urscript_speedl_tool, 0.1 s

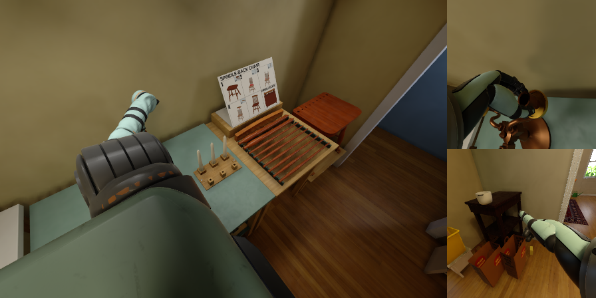R 646 449 -482, 56 67 49, 65 0 -76, 0, tips 54 81 67, 19 68 88, 4 70 94. L -411 584 610, -1 100 -3, 98 0 -17, 26, tips 13 -19 105, 20 -58 106, 6 -58 105. Base. Head 54 50. Camera 786, 0 77 64, 100 0 0

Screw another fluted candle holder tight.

speedl(in_tool([0.000, 0.000, 0.000, 0.00, 0.00, 0.00]), a=5) # right
rq_move(255) # right
set_thumb([0.000, 0.000, 0.000]) # right
set_index([0.000, 0.000, 0.000]) # right
set_middle([0.000, 0.000, 0.000]) # right
speedl(in_tool([0.000, 0.000, 0.000, 0.00, 0.00, 0.00]), a=5) # left
rq_move(221) # left
set_thumb([-0.003, -0.032, -0.008]) # left
set_index([-0.008, 0.030, -0.007]) # left
set_middle([0.000, -0.035, -0.008]) # left
set_base([0.000, 0.000, 0.00])
set_head([0.00, 0.00])
